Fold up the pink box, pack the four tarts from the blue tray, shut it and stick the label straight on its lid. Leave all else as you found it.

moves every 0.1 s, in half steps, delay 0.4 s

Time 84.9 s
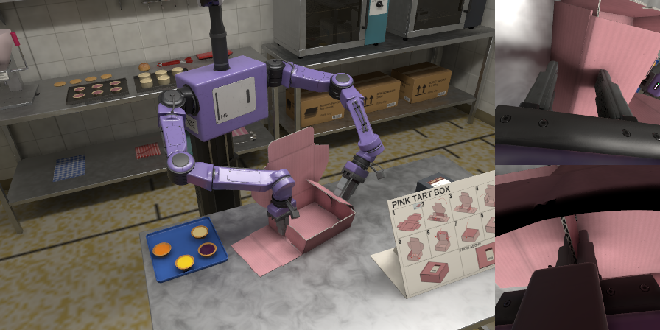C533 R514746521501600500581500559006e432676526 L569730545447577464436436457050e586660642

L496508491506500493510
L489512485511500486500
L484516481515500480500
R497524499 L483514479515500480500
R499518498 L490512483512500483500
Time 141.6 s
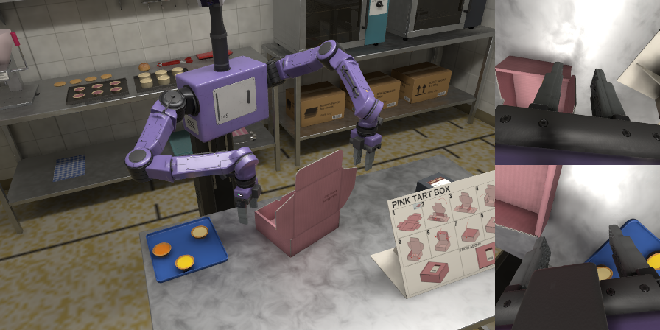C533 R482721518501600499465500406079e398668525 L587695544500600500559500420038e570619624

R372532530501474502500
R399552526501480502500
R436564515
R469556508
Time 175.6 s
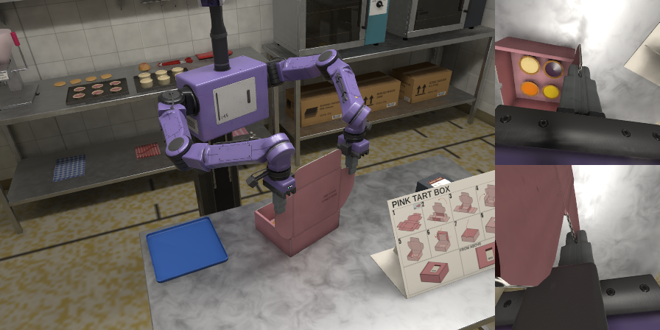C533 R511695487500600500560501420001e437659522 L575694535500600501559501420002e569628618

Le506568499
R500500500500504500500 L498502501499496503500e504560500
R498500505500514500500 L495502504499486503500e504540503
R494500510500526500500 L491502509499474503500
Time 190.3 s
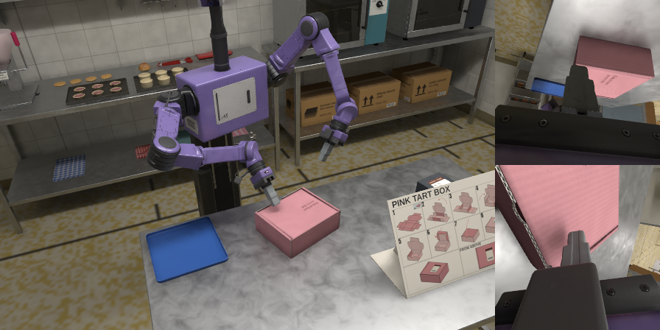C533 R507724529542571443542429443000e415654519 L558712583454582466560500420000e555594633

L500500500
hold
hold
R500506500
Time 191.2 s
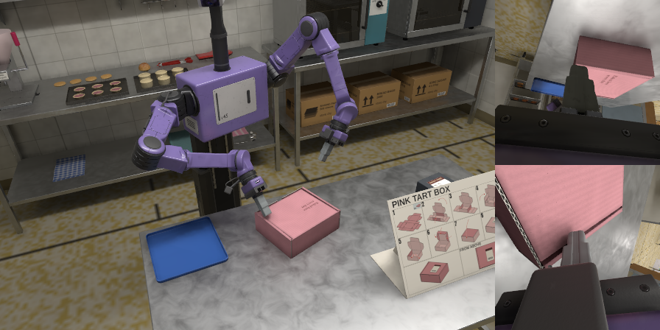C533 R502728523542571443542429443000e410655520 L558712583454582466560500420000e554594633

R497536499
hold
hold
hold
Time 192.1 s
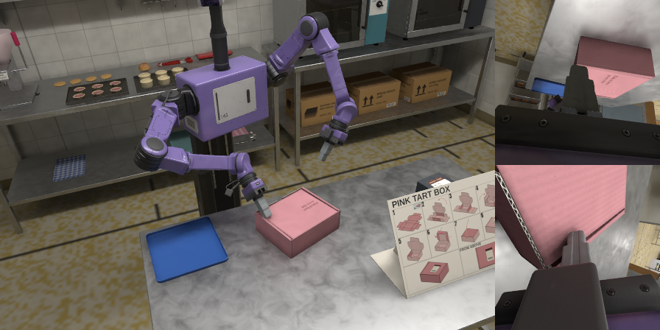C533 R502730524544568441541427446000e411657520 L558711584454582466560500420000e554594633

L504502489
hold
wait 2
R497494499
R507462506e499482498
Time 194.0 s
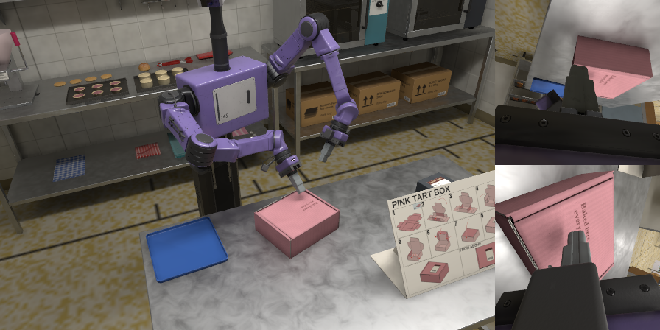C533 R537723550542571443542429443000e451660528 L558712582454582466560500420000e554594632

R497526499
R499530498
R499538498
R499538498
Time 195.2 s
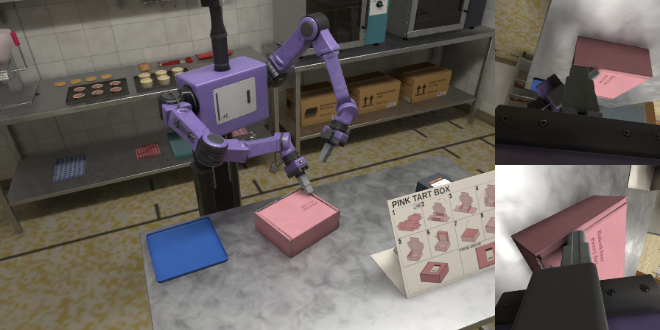C533 R543728554542574447543432440000e458664533 L558712582454582466560500420000e554594632

R379484445538490511500e337488469
R378486443538490511500e333488484
R377484446538490511500e338486499
R375484447538492511500e349486514
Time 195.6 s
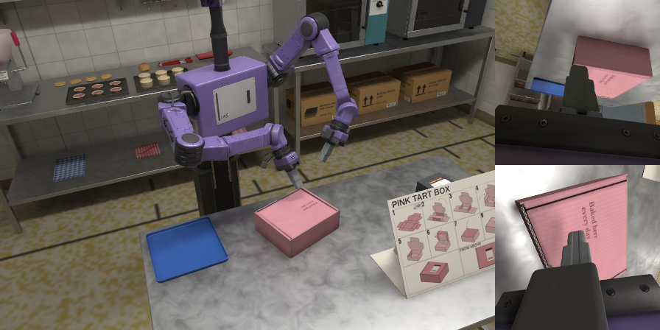C533 R527718548539587471552453429000e435656521 L558712583454582466560500420000e554594632

R375484447538492511500e359484525
R374486445538492511500e372486534
R379486447538490511500e387490538
R396488454533492509500
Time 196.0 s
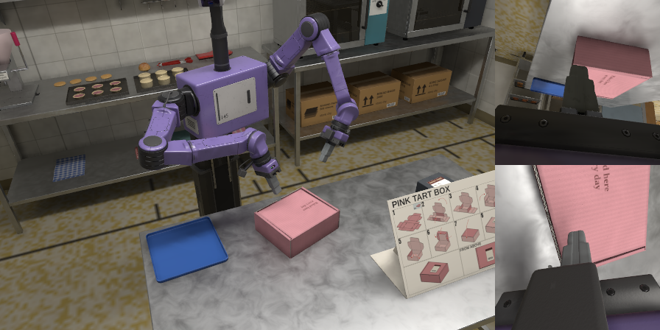C533 R507715538534594493558473423000e407654520 L558712582454582466560500420000e554594632

R419490465526494508500
R450494479516496506500
R475496490
hold
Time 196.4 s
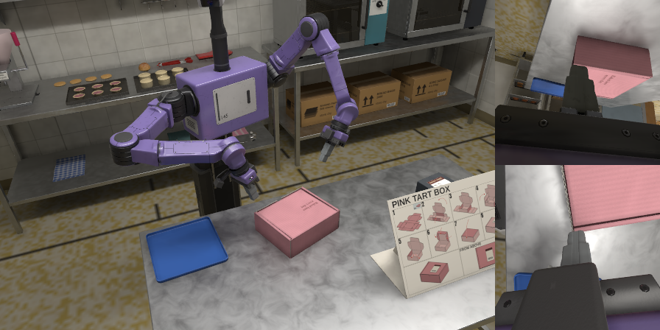C533 R489713530529595512562491422000e391652524 L558712582454582466560500420000e554594632

R497500499
hold
hold
hold
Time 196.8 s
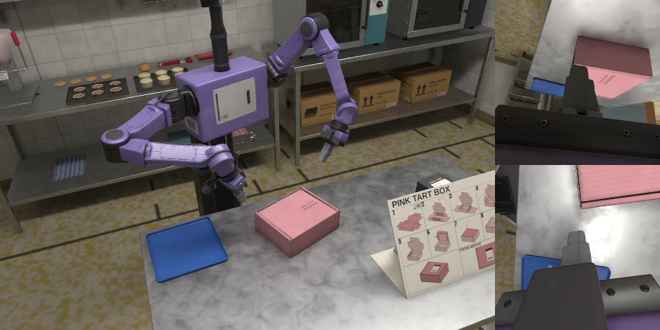C533 R480712526526594522564500423000e383652528 L558712582454582466560500420000e554594632

hold
L500500504
L498500505
hold
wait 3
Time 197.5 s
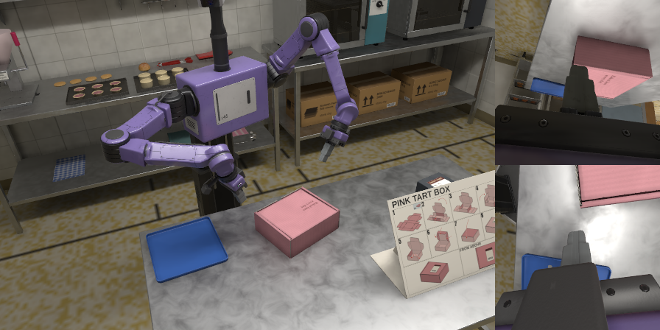C533 R480712526526594522564500423000e383651528 L558712583454582466560500420000e554594632

L502500499499500498500
L511500495496500495500
L523498487490500489500
L539498479484502481500
L555496472480502472500e518498525
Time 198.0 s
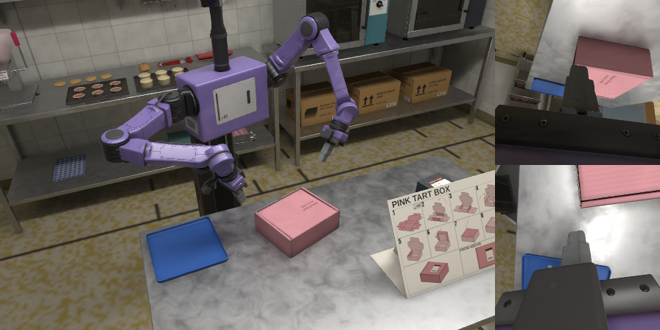C533 R480712526526594522564500423000e383651528 L558712583454582466560500420000e554594633

L572494466477502465500e524498531
L588490462475502457500e527500538
L606484463475500448500
L621478467476498440500
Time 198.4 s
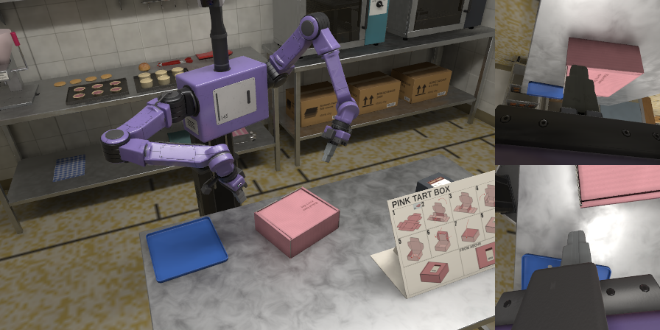C533 R480712526526594522564500423000e383651528 L564712580462583460558488420000e556594635

L637470472480496434500
L651464486486492429500
L662458501494486427500
L670454517502480430500e542520569
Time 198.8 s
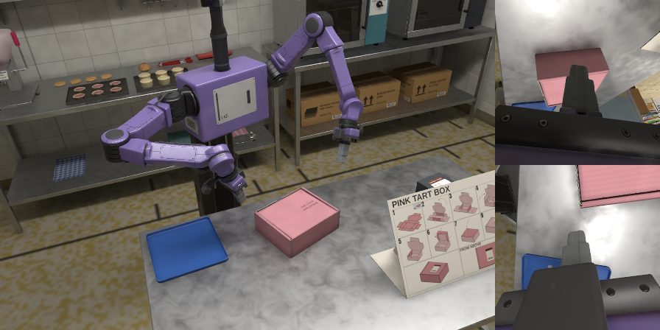C533 R480712526526594522564500423000e383651528 L581709574485584448550461423000e561594642

L677450533508470437500e547530571
L680454556515458448500e551542575
L677460584521448461500e556556580
L664474612526442476500e554566581
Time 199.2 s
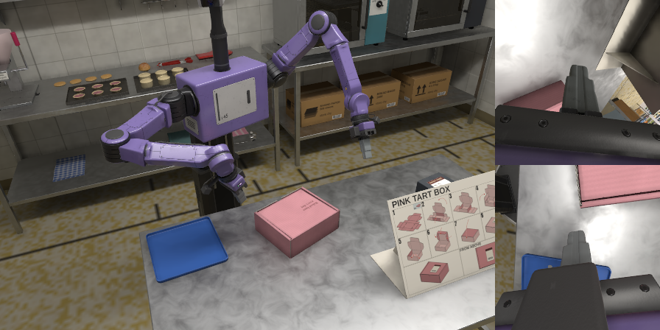C533 R480712526526594522564500423000e383651528 L604704572518580443536441428000e566596650

L641490639532440493500e549574581
L611510660536442510500e542578575
L577524672539446526500e534578572
L545538674540454538500e527578567
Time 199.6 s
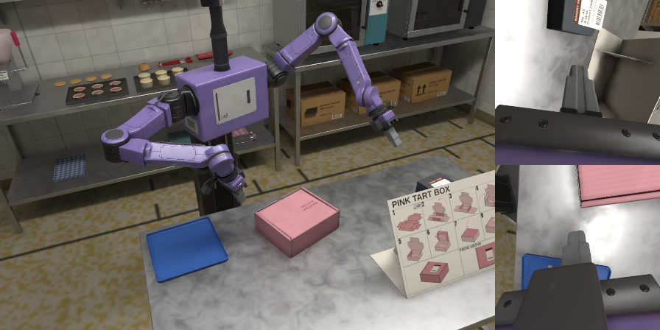C533 R480712526526594522564500423000e383651528 L637696585555575463537438431000e576604665

L515544670537464549500e521578563
L490548660531474556500e513576560
L473548648525482561500e507574556
L461544632518490562500e502568550
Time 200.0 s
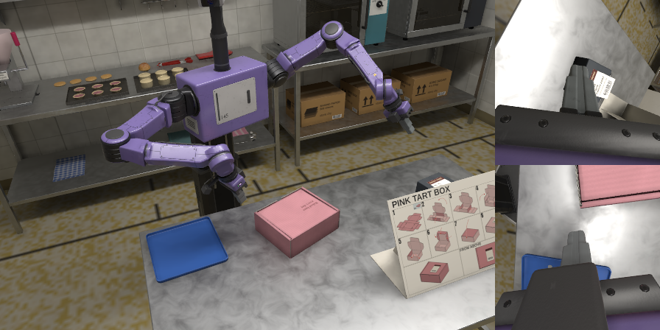C533 R480712526526594522564500423000e383651528 L652698609555583493560454435000e581614675

L453538615513496560500e500562542
L452534598506502555500e497554537
L455528583503504547500e495546531
L460522570500506542500e494540525
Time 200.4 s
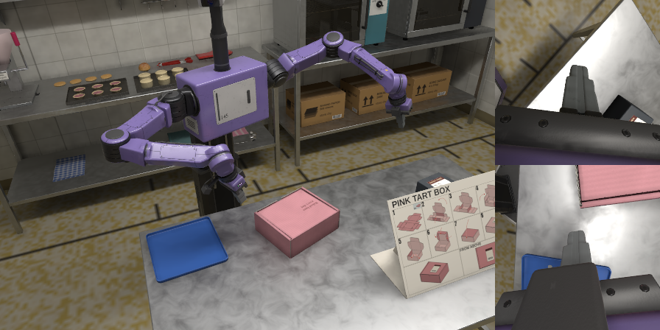C533 R480712526526594522564500423000e383651528 L650706638521596516580493440000e584631689

L466516554498506534500
R500500500 L474512539497504526500
L483508526497504517500
hold
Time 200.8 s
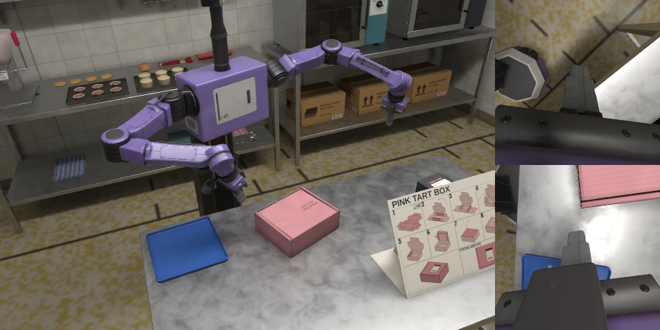C533 R480712526526594522564500423000e383651528 L642712653492598518577518439000e583640695

hold
hold
hold
B501500502
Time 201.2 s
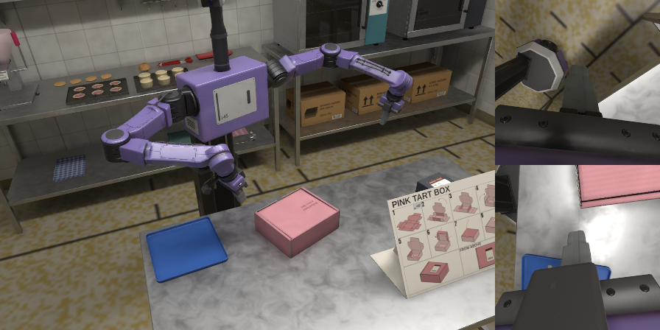C533 R480712526526594522564500423000e383651528 L639713658481597517573525436000e582643697

B505500510
B511500523
L501502502 B518501537
R505502497 B524501549
R506502499 B529502558
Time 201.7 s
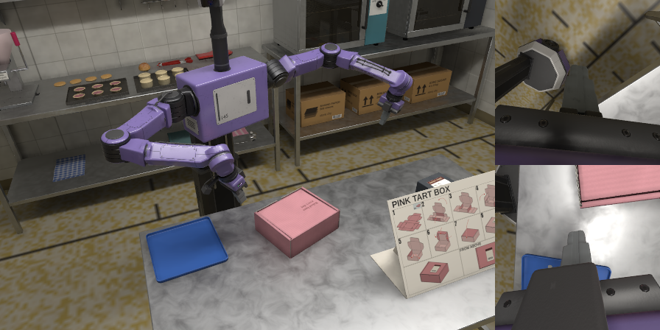C533 R480712526526594522564500424000e384651527 L639713659481597517573526436000e582643697

L503502501500498500500 B533502566
R503500501 B536502572
L499500503 B537503575
B538503577
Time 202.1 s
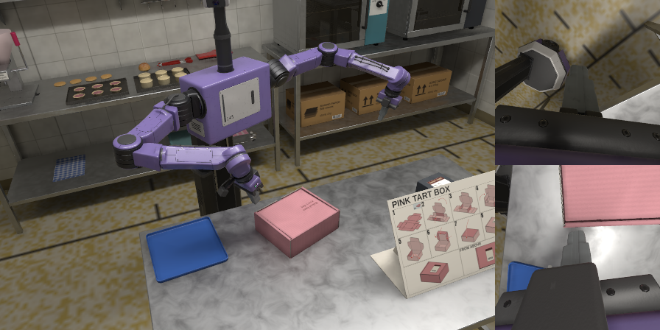C533 R496712524524594524572500430000e400652515 L640713672479597515579526444000e580643704

B537503575
L501500502 B535502569
B532502563
B528502555
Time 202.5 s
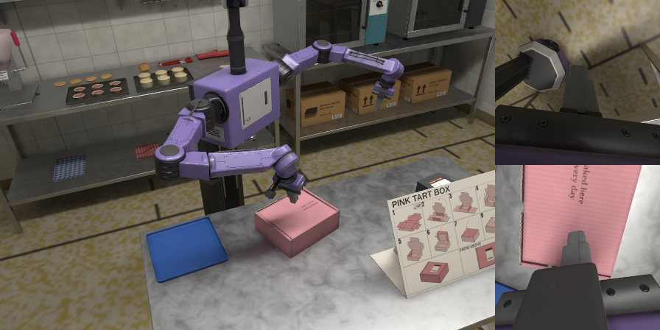C533 R530712523518594529585500447000e438652495 L640713698477597510589526462000e574644718

L497498499 B522501546
B516501532
R496498500 L499498498 B510501519
B504501506
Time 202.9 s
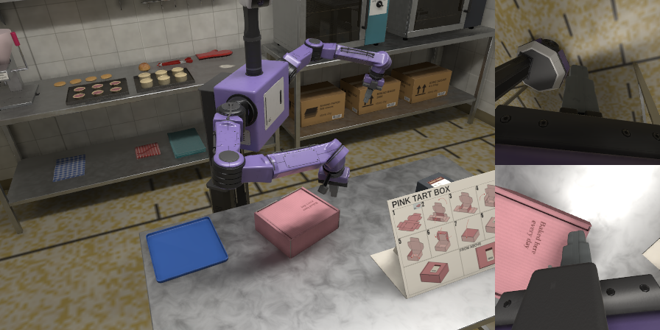C533 R564712530511594532594500466000e479652483 L635713724475597505595526482000e566644729

R494498496 L500496496500502500500 B501501494
L498498496 B500501484
B501501474
B502501465
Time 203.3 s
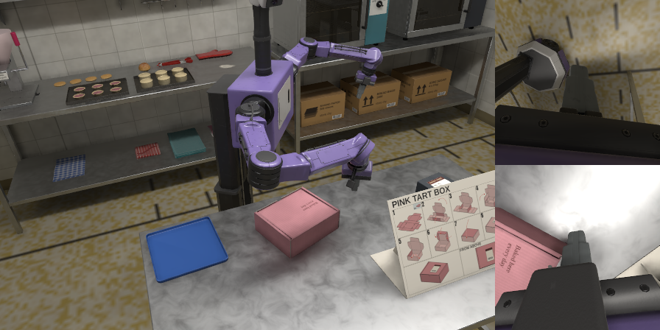C533 R581712537508594533597500476000e501651480 L630714737474597502596526492000e561644734

L503500496 B503500456
B504500448
B504500440
R496500497 L501498497 B505500434
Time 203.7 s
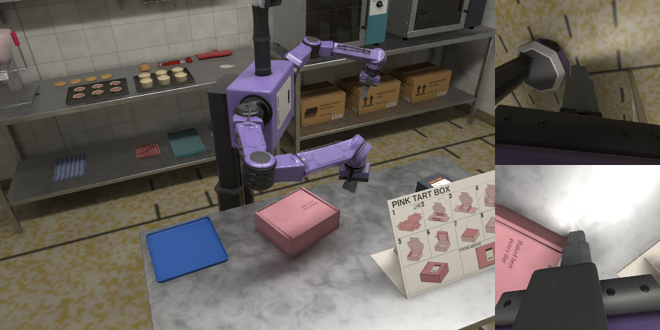C533 R576712533510594533596500472000e495651480 L635713731475597503596526487000e567643731

B505500428
B505500424
B506500420
B506500418
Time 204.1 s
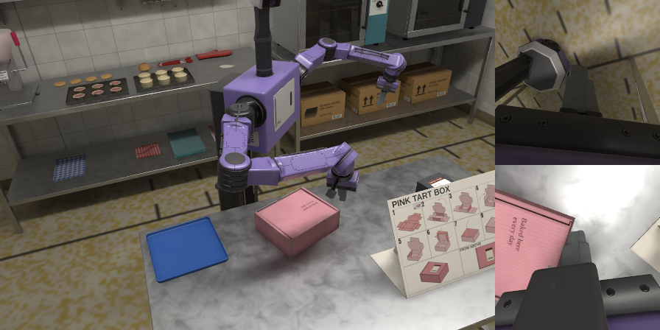C533 R562712519515594530590500456000e470651481 L654713703475597508592526471000e590643713

L499500498 B506500417
B506500417
B506500419
B506500421
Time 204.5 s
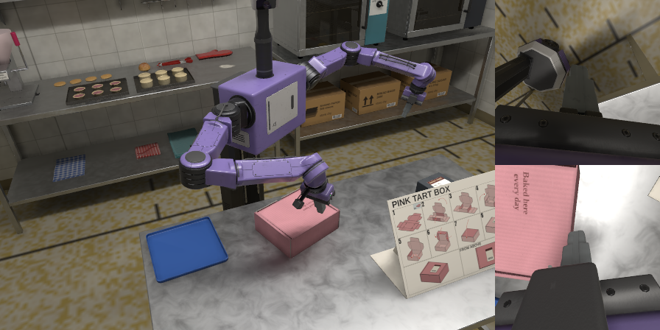C533 R540712504522594526577500437000e441651490 L672713663478597513583526451000e612642687

B505500425
R500500500 B505500430
B505500436
B504500443
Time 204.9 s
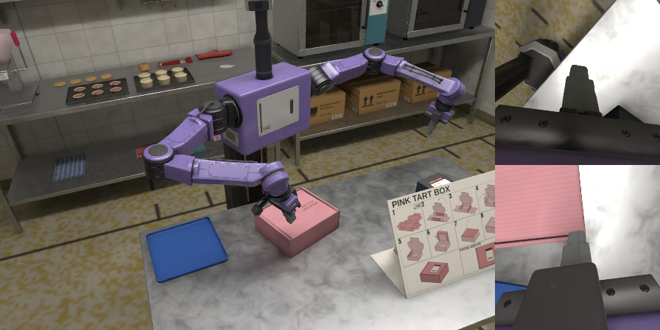C533 R517712496527594521562500422000e421651500 L680713623481597518571526434000e625642663

L501500502 B504500451
B503501461
R503500501 L502500504 B502501470
B502501479
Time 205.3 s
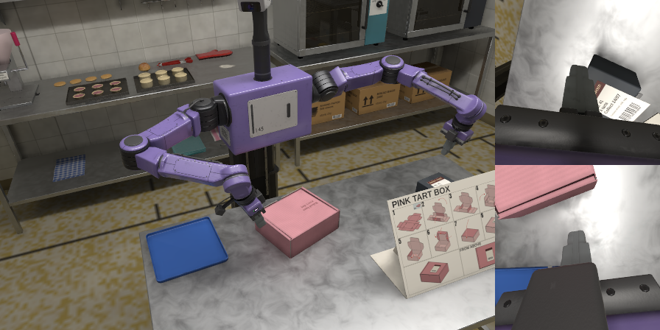C533 R491712493531594514542500409000e396651521 L678713579486597522554526420000e634642628

L500500504 B502501489
L502500504
hold
hold
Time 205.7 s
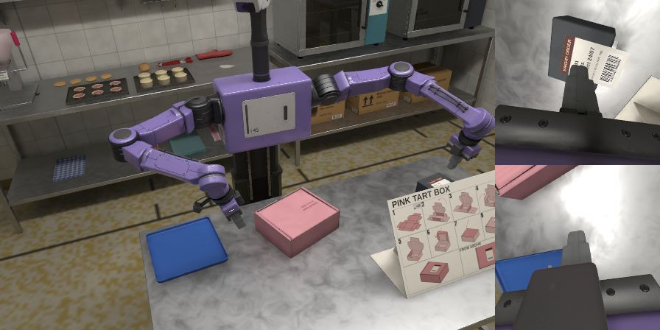C533 R479712493532594511533500406000e389651529 L675713560488597523545526415000e636642616

hold
R500500500
hold
hold
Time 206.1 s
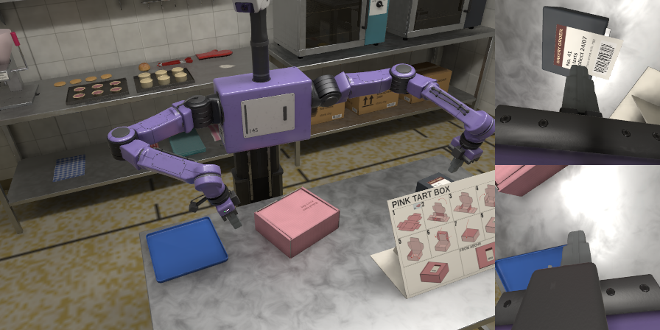C533 R477712493532594511531500405000e388651531 L674713556488597523543526414000e636643613

hold
hold
L507514486500500500540 B500500500
L514530469500498500540
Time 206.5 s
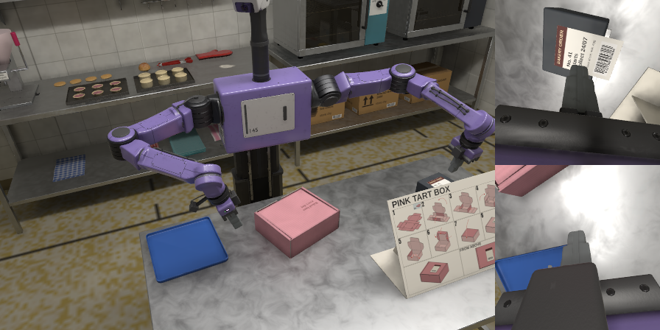C533 R477712493532594511531500405000e388651531 L674713557488597523543526414000e636643613

L521552455500498500540
L521566450500498500515
L512572465
L504570485
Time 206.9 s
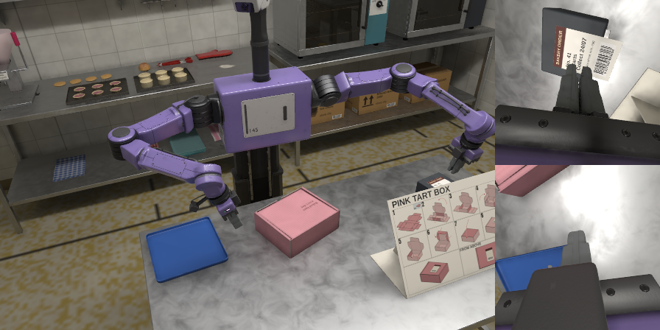C533 R477712494532594510531500405000e388651531 L675715555488597523544526414037e636640609

L498560501
L498546505
L496532506
L496520506
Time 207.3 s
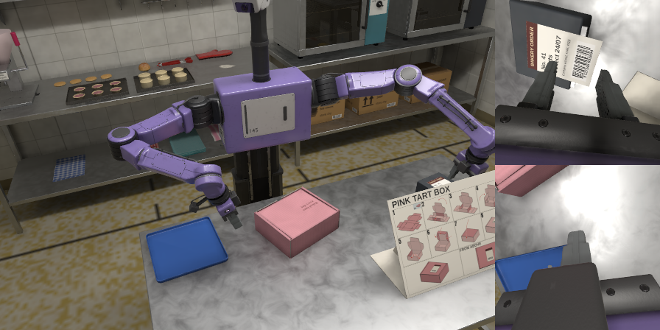C533 R477712493532594511531500405000e388651531 L677725549487596524544527415052e635638596

L495510509
L496502511
L494494512
L494490512
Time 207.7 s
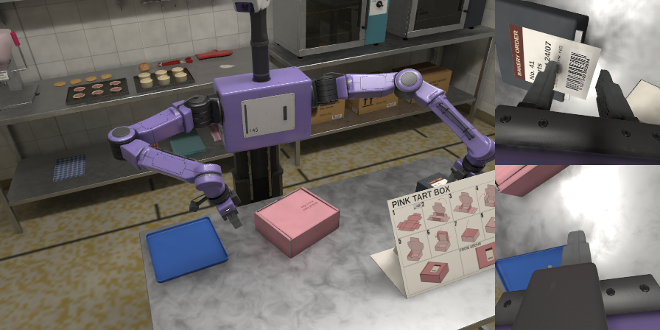C533 R477712493532594511531500405000e388651531 L677733550488597523544526414052e635641593

L494486510
L494484510
L493484512
L492486515
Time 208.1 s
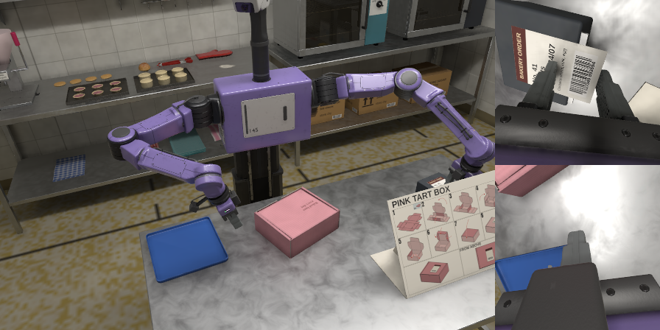C533 R477712493532594511531500405000e388651531 L676733552488597523544526414053e635641596

L494492512
L500498500500500500484
L505504491
L506506488502502499474
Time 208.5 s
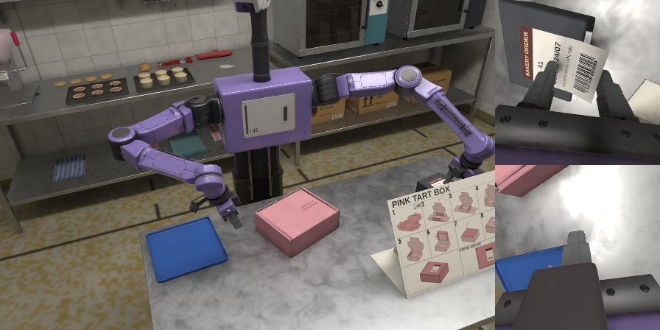C533 R478712493532594511531500405000e388651531 L675731552488597523544526414052e635640599

L506508488
L503510492501500502478
L503508492
hold
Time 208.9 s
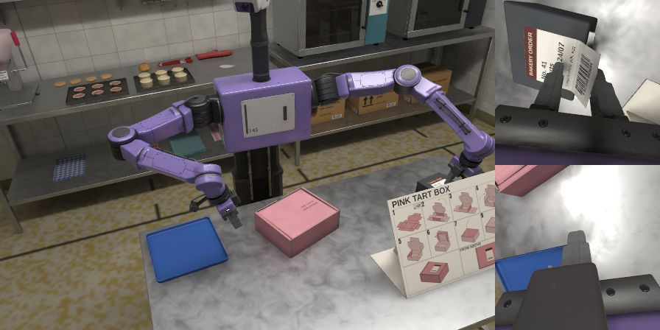C533 R478712493532594511531500405000e388651531 L676730552489597523544525414022e635640599

hold
L509512491
L509512491
hold
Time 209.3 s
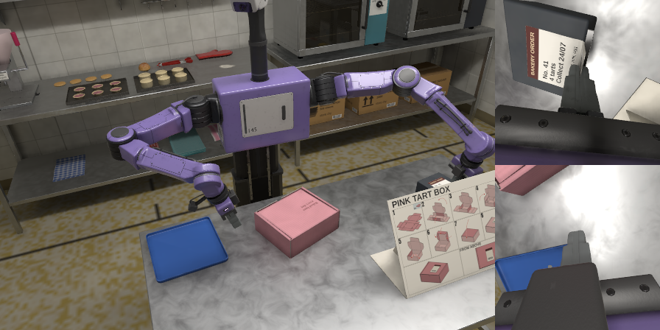C533 R477712494533594510531500405000e388651531 L676730552488596524544527414000e635640596

hold
L506508493
L504492500496500497500
L501470506494500496500
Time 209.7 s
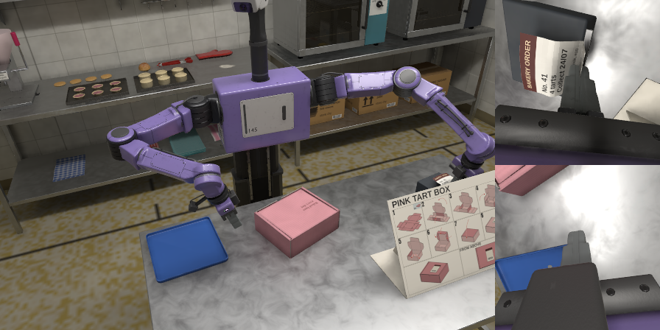C533 R477712494533594510531500405000e388651531 L676730551487596524544528414000e635640594

L495434518493498494500e509500589
L486402527491498495500e508522614
L478388533492500497500e504568624
L476390534492502497500e497598601
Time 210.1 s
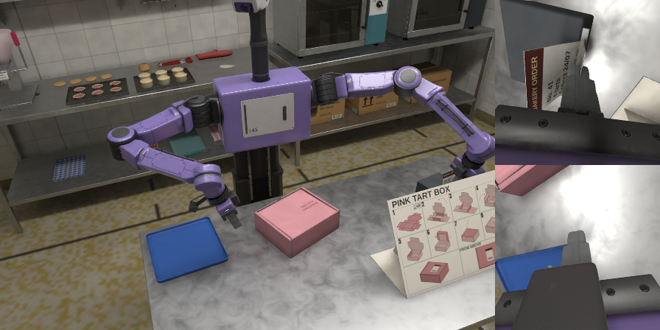C533 R477712493532594511531500405000e388652531 L676729551488596523544527414000e635640595

L484404532494500496500e491590571
L494422529496500495500e490556545
L497450521e493524523
L497474512e497508508
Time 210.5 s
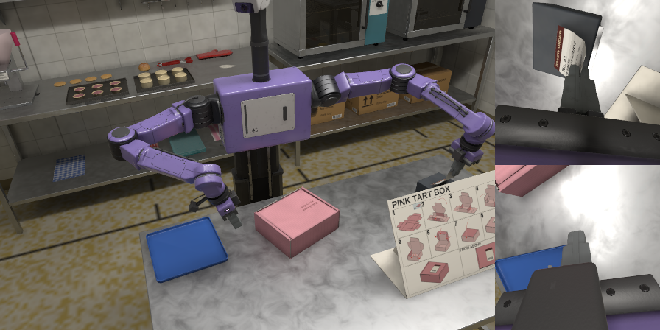C533 R477712494532594511531500405000e388652531 L674713555490598518545521413000e636643613

L498490505
hold
hold
hold
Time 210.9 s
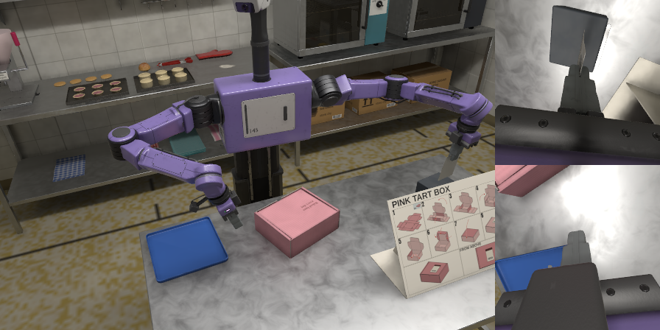C533 R477712493532594511531500405000e388651531 L672701559492599515545516412000e634656623

B497500502
B487500509
B474499520
L499496512 B461499533
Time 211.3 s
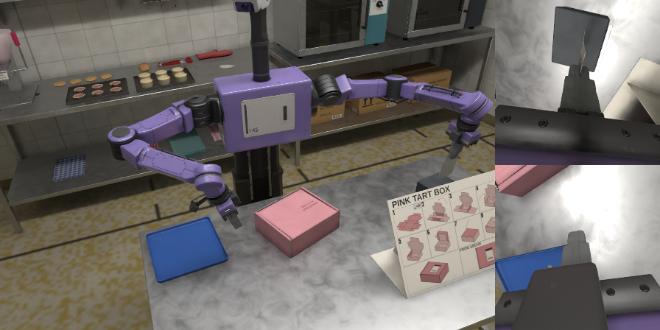C533 R478712493532594511531500405000e388651531 L672700559492598515545517412000e634656623

R502494513 B450498541
L500498513 B442497545
B438497548
B438497547
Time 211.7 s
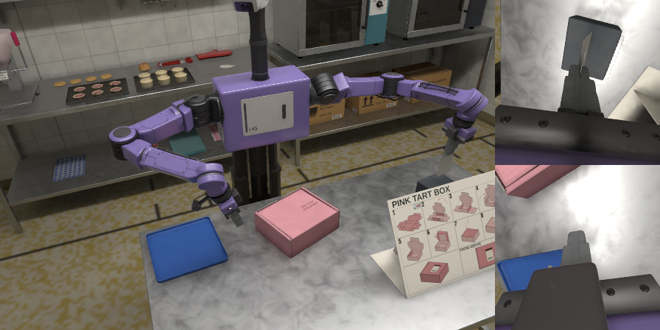C533 R480713501532594513536501407000e390651535 L672701576491598516549518415000e631656639

B441497545
B447497540
B456498532
B468499522
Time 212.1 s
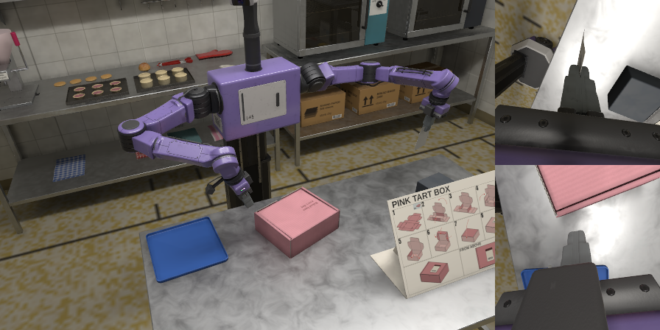C533 R487712522530594516546500411000e392651542 L668700620489598514559517421000e621656671

L502500490 B481499511
R499504489
L503502488
hold
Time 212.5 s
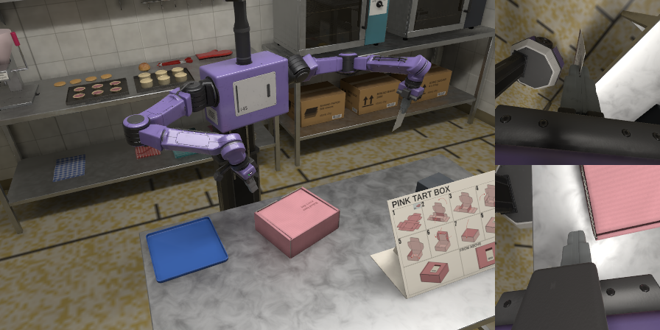C533 R491712542528594519556500417000e395651551 L659700661488599512568517428000e606656707

hold
hold
hold
hold
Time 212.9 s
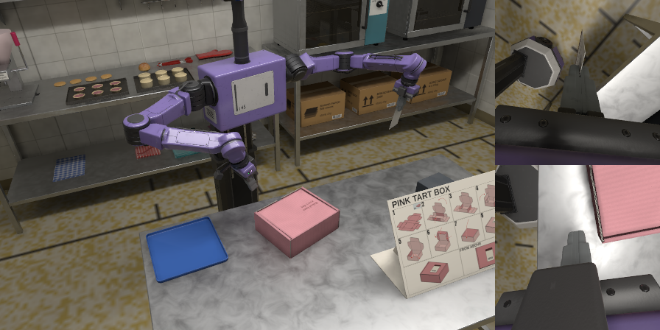C533 R490712544528594520557500418000e394651554 L658700663488598512568517429000e603656714

hold
hold
hold
hold
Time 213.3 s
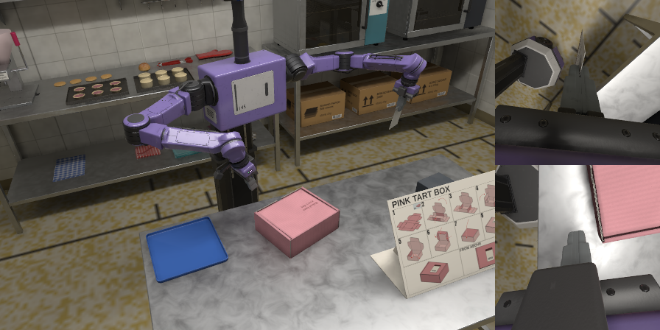C533 R490712544528594519557500418000e394651554 L657700664488598512568517429000e603656713

R507500488 L479500483500516500500 B500500500
R516500473 L460500462503534501500
R527500454500498500500 L433502439503556501500
R533500444 L417502424504568500500
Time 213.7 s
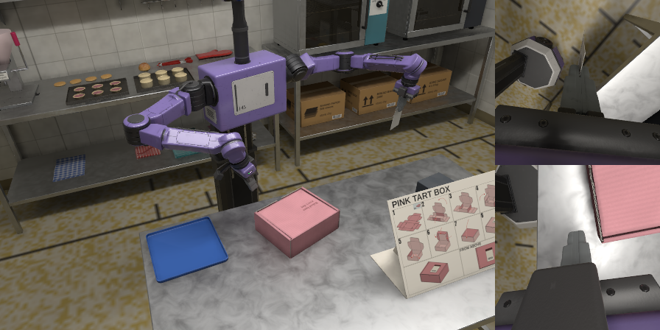C533 R490712544528594519557500418000e394651554 L657700664488598512568517429000e603656713

R539500437 L407502416504578500500
R539498437500498500500 L403502413505580502500
R541498436 L401502412504582503500
R540498435499498498500e554508479 L401502412504582503500
